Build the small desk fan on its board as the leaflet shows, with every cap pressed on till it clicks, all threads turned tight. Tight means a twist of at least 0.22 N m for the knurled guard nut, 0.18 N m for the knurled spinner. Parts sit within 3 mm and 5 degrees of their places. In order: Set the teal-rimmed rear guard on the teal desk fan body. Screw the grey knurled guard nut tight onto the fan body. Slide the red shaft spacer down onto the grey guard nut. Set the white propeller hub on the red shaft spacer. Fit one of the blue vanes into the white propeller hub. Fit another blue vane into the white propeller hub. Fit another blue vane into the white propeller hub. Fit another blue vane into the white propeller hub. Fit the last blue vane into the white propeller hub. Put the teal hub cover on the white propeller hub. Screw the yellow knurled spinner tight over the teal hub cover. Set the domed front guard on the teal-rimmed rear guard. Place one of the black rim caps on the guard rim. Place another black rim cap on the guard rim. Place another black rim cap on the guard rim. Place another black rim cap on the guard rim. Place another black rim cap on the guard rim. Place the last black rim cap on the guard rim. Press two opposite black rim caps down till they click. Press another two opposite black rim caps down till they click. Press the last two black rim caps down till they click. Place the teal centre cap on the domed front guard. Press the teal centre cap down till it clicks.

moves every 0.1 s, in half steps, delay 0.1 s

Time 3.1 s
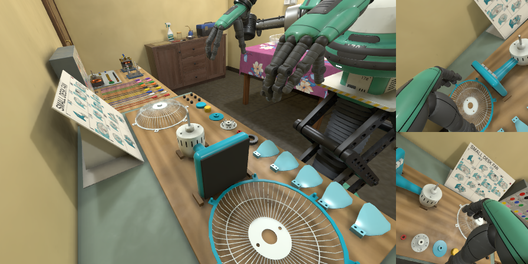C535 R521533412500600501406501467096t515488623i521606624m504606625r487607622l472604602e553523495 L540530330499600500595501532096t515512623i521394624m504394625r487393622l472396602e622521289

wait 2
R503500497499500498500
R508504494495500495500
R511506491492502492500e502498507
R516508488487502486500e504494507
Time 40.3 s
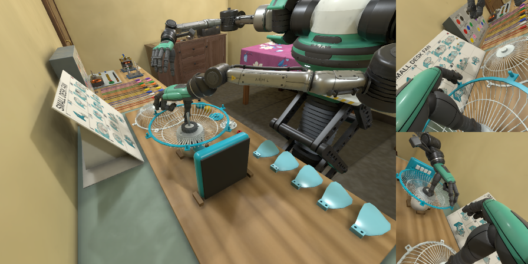C535 R463550438494591458487458410096t515488623i521606624m504606625r487607622l472604602e537517522 L472568383466593516583538460094t521503626i524394624m506394626r490460566l479461560e584531326

L523498465t496509497
L508500460t495508497
L492500461t493505498
L478500463t492502500
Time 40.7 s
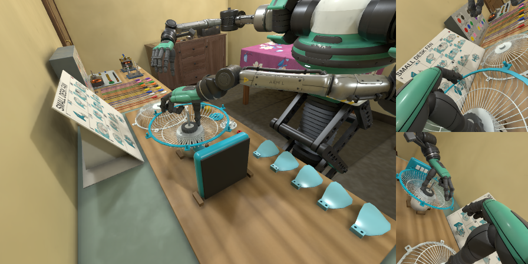C535 R464550437494591458487458410096t515488623i521606624m504606625r487607622l472604602e537517522 L477569377466593516584538460096t525515622i524394624m506394626r490460566l479461560e589532320

L465498475t491498501
L459498489t492493503
L458498509t492489504e469492532
L461500526t496486505
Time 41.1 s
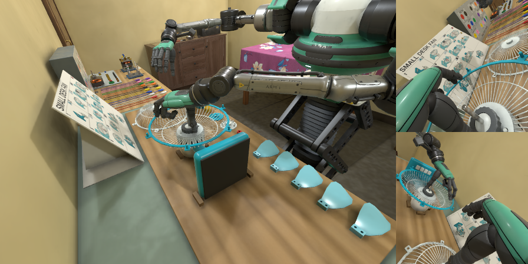C535 R464550437494591459487458410096t515488623i521606624m504606625r487607622l472604602e537517522 L472569371467593516584537460096t514523618i524394624m506394626r490460566l479461560e586532323

L473498538t502486505
L490498546t507489505
L507498545t511494503
L523498541t513500502
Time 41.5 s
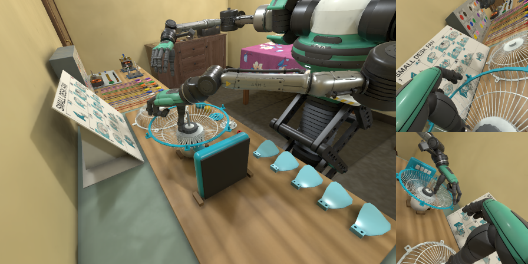C535 R463550437494591458487458410096t515488623i521606624m504606625r487607622l472604602e537517522 L466569377467593516584537459096t504507623i524394624m506394626r490460566l479461560e581531329

L535498525t513506500
L540498510t509509499
L539500492t505512497
L535500477t500514496
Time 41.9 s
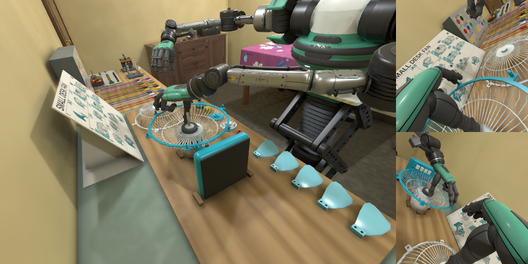C535 R463550438494591458487458410096t515488623i521606624m504606625r487607622l472604602e537517522 L472569383466593516583538460092t520501626i524394624m506394626r490460566l479461560e583531326

L522500466t497511496
L509500458t494510496
L510500454t491514496e519490478
L525498452t485517495
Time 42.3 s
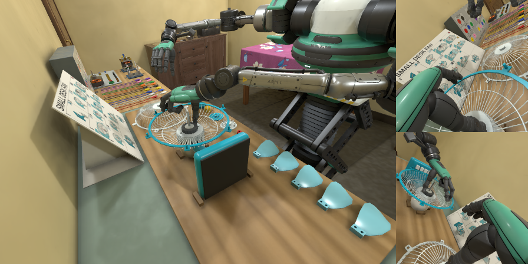C535 R463550438494591458487458410096t515488623i521606624m504606625r487607622l472604602e537517522 L477569379466592517584538460095t530504624i524394624m506394626r490460566l479461560e588531321

L527496455t481520494
Lt483514494
Lt494498501
Lt500492504
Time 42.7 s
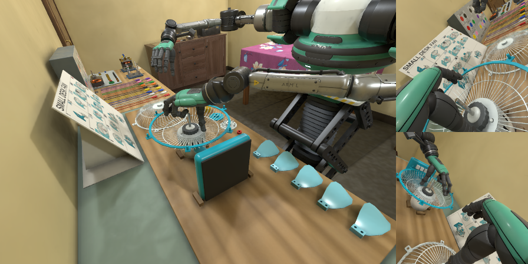C535 R464550437494591458487458410096t515488623i521606624m504606625r487607622l472604602e537517522 L481568371466593516584538461096t515521619i524394624m506394626r490460566l479461560e593530316

Lt502492504
Lt502495502
L503500499499498497500t501495502i500506501m500503500
L505504498495488487500t500490502i500511501m500508500
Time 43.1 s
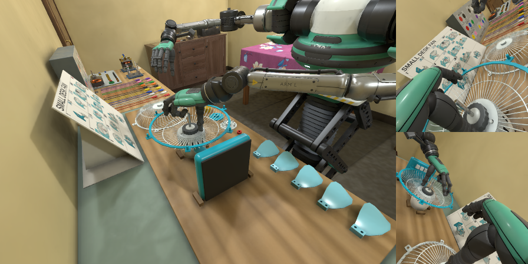C535 R463550437494591458487458410096t515488623i521606624m504606625r487607622l472604602e537517522 L480568372466593516584537460096t515513623i524394624m506394626r490460566l479461560e592530316

L506510501490476475500t500487501i500514500m500511499
L508514502487462463500t500488501i500512500m500511500
L509518500486456454500t500490500i500505500m500512500
L508514497489464462500t500496500i500505500m500505500
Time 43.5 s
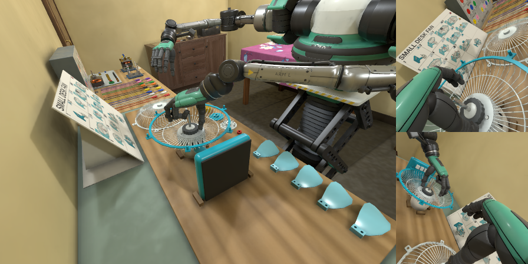C535 R463550437494591458487458410096t515488623i521606624m504606625r487607622l472604602e537517522 L482570371476597509592525469081t515501625i524408625m506404625r490460566l479461560e589527319

L505508498495476473500t500497500i500503500m500505500
L505504498497488488500t500500499i500501500m501500500
Lt500496500i500501500m500503500l500500499
Lt500499500m500502500l500501500
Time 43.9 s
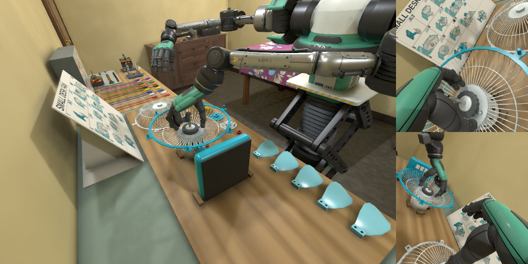C535 R463550437494591458487458410096t515488623i521606624m504606625r487607622l472604602e537517522 L484573371500600500600500491067t515495625i524414625m506413625r490460566l479461560e582524325

Lt500496500i500502500l500501500
Lt500498500i500503500m500502500l500500501
L498504499t500496500i500505500m500505500
L498506499t500495500i500505500m500505500
Li500505500m500505500
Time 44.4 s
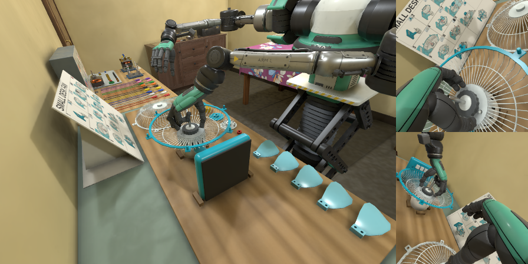C535 R463550437494591458487458410096t515488623i521606624m504606625r487607622l472604602e537517522 L484573371500600500600500491060t515491624i523417625m506415625r490460566l479461560e582524325

Lt500496500i500505500m500505500
Lt500501500i500505500m500505500
Li500505500m500505500
L500500500i500505500m500505500
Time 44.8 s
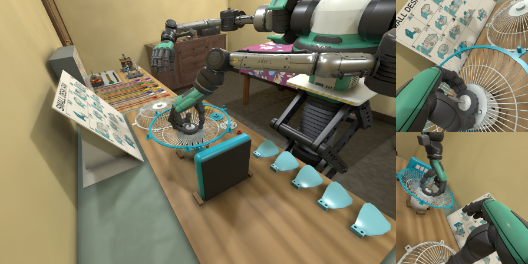C535 R463550437494591458487458410096t515488623i521606624m504606625r487607622l472604602e537517522 L484574370500600500600500490049t515487625i523424625m506423625r490460566l479461560e582524325

Li500505500m500505500
Lt500496500i500501500m500502500l500500499
Lt501479497i499508498m500509497r500500498l500500498
Lt502463491i498516496m500516494r500500497l501500497
Lt503457486i498521493m499521491r500500497
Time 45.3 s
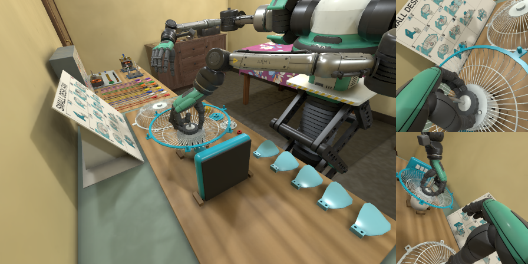C535 R463550437494591458487458410096t515488623i521606624m504606625r487607622l472604602e537517522 L484574370500600500600500491043t516486624i524428625m506427625r490460565l478461559e582524325

Lr500500497l501499497
Lt503457485i497524493m500523491r500500497
Li497523493r500500497l500500498
L500498500500502500500r500500497l500500498
